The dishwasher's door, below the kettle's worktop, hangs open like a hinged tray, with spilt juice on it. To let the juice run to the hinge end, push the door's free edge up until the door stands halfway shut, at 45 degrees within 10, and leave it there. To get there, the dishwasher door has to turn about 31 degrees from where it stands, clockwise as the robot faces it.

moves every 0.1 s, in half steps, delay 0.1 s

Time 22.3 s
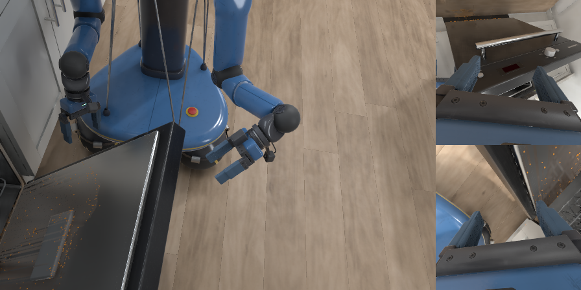C556 R431765427502594466434476429094e424731524 L527730383424549457519453414094e539735473

hold
hold
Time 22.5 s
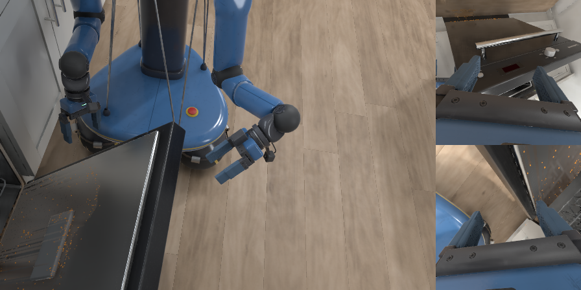C556 R431765427502594466434476429094e424731524 L527730383424549457519453414094e539735473

hold
hold
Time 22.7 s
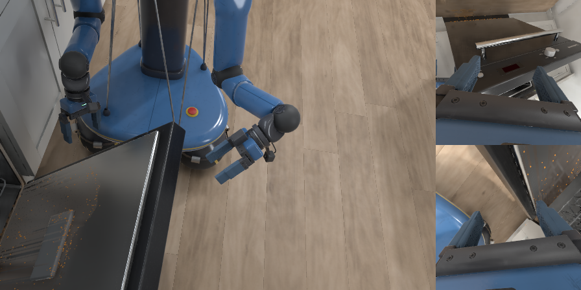C556 R431765427502594466434476429094e424731524 L527730383424549457519453414094e539735473

hold
hold
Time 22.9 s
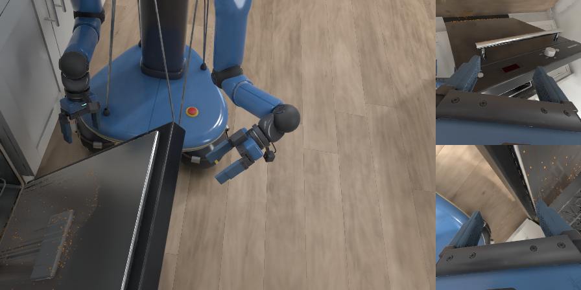C556 R431765427502594466434476429094e424731524 L527730383424549457519453414094e539735473

done
